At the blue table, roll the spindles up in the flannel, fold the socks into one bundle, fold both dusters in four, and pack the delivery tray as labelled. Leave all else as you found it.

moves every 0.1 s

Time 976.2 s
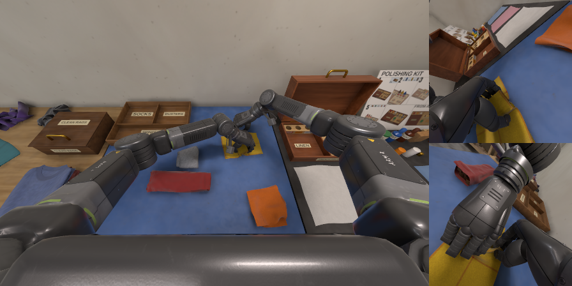C555 R532646364498600499400498491000t514535624i524547625m504549626r487547622l472549609e589575305 L534651342501600505400501492044t515483624i521424625m504424625r488423622l473421609e441593304 E500554

R500496499
R500494499e501494501 L499498499
R500493500 L500497499
R500493499 L500497499
R501493498 L500497499
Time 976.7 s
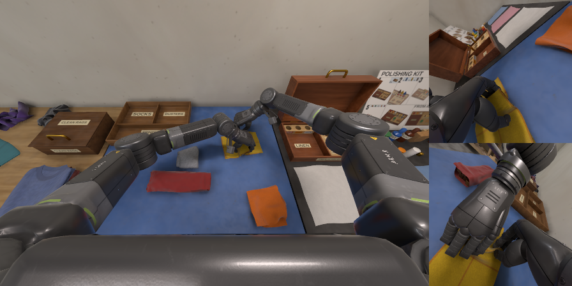C555 R532644364498600499400498491000t514535624i524547625m504549626r487547622l472549609e590573305 L534650342501600505400501492044t515483624i521424625m504424625r488423622l473421609e441593304 E500554

R501492499 L500497499
R500493499 L500497499
R500494499 L499497499
R500495499
hold
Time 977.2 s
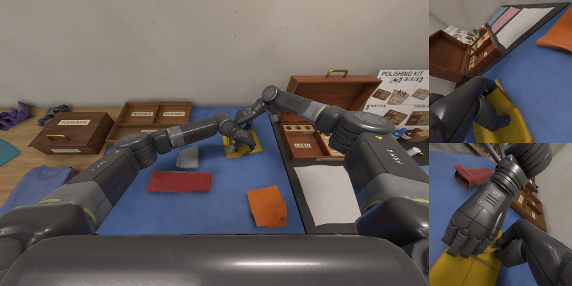C555 R533641364498600499400498491000t514535624i524547625m504549626r487547622l472549609e591572305 L534650342501600505400501492044t515483624i521424625m504424625r488423622l473421609e441592304 E500554

hold
hold
hold
L501500500500495499500t500499500m500501500r500505500l500504500
L503502501500490499500t501494500i500502500r500506500l500505500
L503503501500488500500t500498500m500502500r500502500l500502500
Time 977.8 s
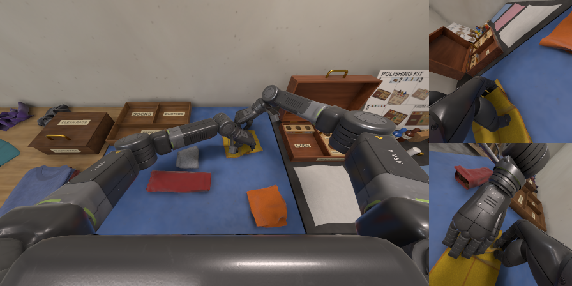C555 R533641364498600499400498491000t514535624i524547625m504549626r487547622l472549609e591572305 L535650343501600505401502485042t515482624i521425625m504424625r488427622l473425609e441593304 E500554

L503503502501488500500t500497500i500501500m500501500r500503500l500503500e502500500
R499499499 L503503502501488500500t500491498i500505499m500504499r500503500l500503500
L503502502501488499500t500500501i500500501m499500500r500501500l500501500
Lt500493499i500504500m500502500r500502500l500502500
L500499500500498500500t501488497i500507499m500504499r500502500l500503500
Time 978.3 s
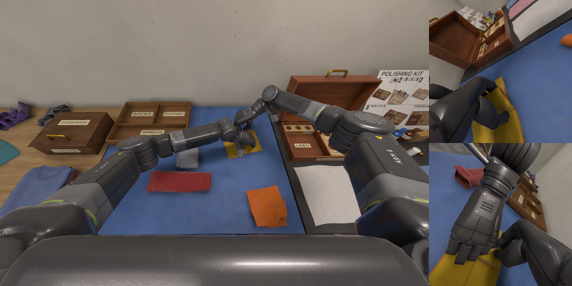C555 R533641364498600499400498491000t514535624i524547625m504549626r487547622l472549609e591572305 L537652344501600506406503466034t515476624i521427625m504427625r488429622l473427609e442594303 E500554

L499499499t501487497m500505499r500503500
Lt500495499i500504499r500503500l500504500
Lt500502501r500503500l500503500
Lt499505502i500499501m500501501r500503500l500503500
Lt500505502i500498501
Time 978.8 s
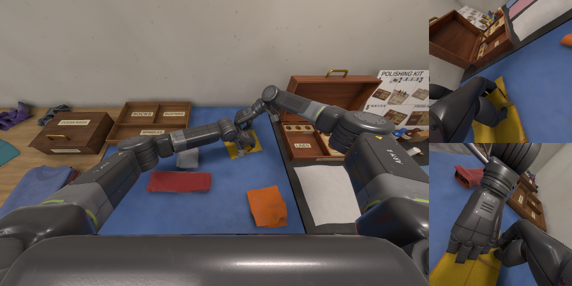C555 R533641364498600499400498491000t514535624i524547625m504549626r487547622l472549609e591572305 L537652344500600506406502466020t516468622i521434624m504431624r488434622l473432609e442594303 E500554

Lt500504501r500502500l500502500
Lm500501500r500502500l500502500
Lt500507501i500496501m500497501r500494500l500493500
Lt500508501i500495501m500496501r500491500l500490500
Lm500496500l500490500
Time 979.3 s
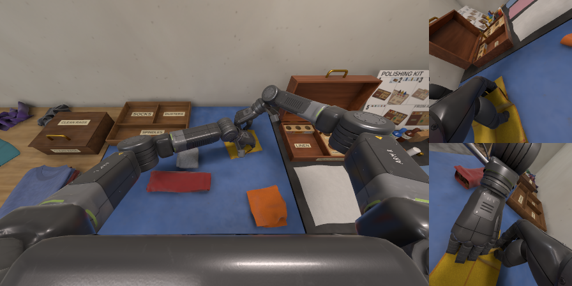C555 R533641364498600499400498491000t514535624i524547625m504549626r487547622l472549609e591572305 L537652344500600506406502466031t515476624i521430626m504430626r488431622l473428609e442594303 E500554

Li500498500l500497500
hold
hold
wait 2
L500498499499500504500
L501497499497500508500
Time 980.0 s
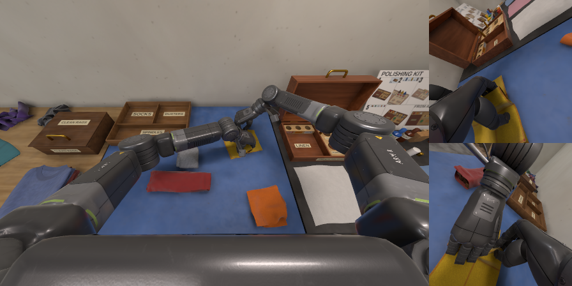C555 R533641364498600499400498491000t514535624i524547625m504549626r487547622l472549609e591572305 L537652344496600504406498466036t515479625i521428626m504428625r488427622l473425609e443594304 E500554

L502496500497500510500
L501497500497500510500
L501497500496500509500
L501497500497500509500
L500498499498500506500
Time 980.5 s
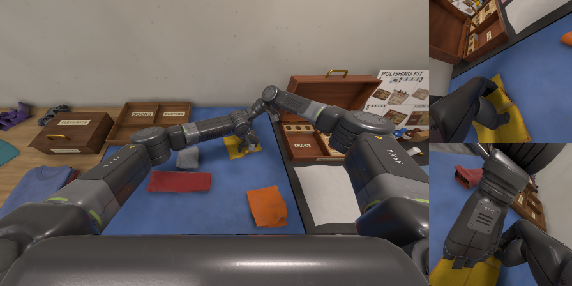C555 R533641364498600499400498491000t514535624i524547625m504549626r487547622l472549609e591572305 L537651344479598498408480466036t515479625i521428626m504428625r488427622l473425609e453588306 E500554

hold
hold
hold
Lt500494500i500506500m500505500r500505500l500505500
hold
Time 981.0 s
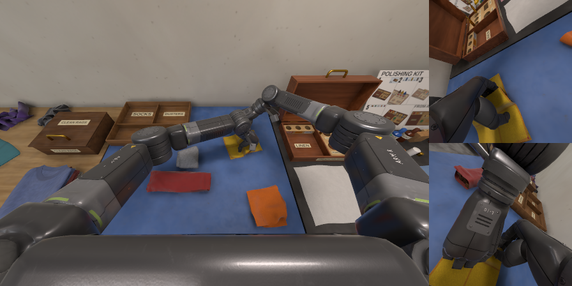C555 R533641364498600499400498491000t514535624i524547625m504549626r487547622l472549609e591572305 L537651344479598498408479466031t515476625i521430626m504430625r488429622l472427609e454588306 E500554

Lt500494500i500506500r500505500l500505500
Lt500495500i500506500m500505500r500505500l500505500
Lt500495500i500506500m500505500r500505500l500505500
L499499499t500495500i500506500m500505500r500505500l500505500
Lt499496500i500506500m500505500r500505500l500506500
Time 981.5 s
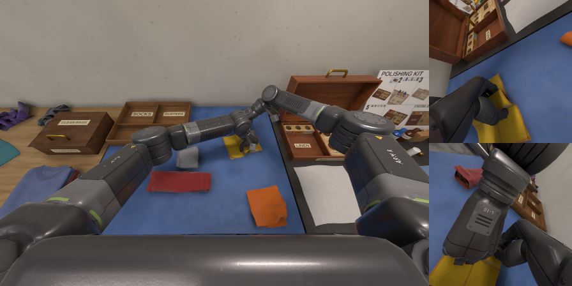C555 R533641364498600499400498491000t514535624i524547625m504549626r487547622l472549609e591572305 L537651344479598498408479466017t516469625i521439626m504437625r488436622l472434609e454588306 E500554

Lt499495500i500506500m500505500r500505500l500505500
Lt500495500i500507500m500505500r500505500l500506500
Lt500495500i500507500m500505500r500505500l500506500
Lt500495500i500507499m500505500r500506500l500506500
Lt500494500i500508498m500505500r500506500l500506500
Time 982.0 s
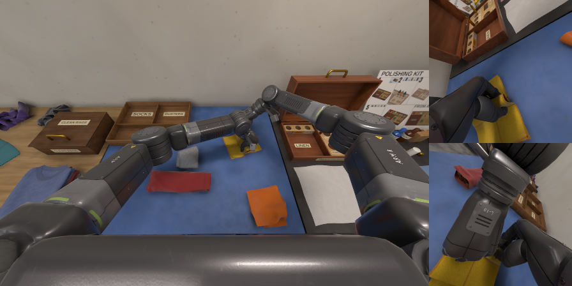C555 R533641364498600499400498491000t514535624i524547625m504549626r487547622l472549609e591572305 L537651344479598498408479466004t515465625i521447626m504445626r488445622l472444610e454588306 E500554

Lt500492499m500505500r500506500l500506500
Lt500496499i500504499m500506500r500506499l500506500
Lm500506499r500506499l500505499
L499499499t500490497i499506498m500502498
Lt501481495i499510497m501503498
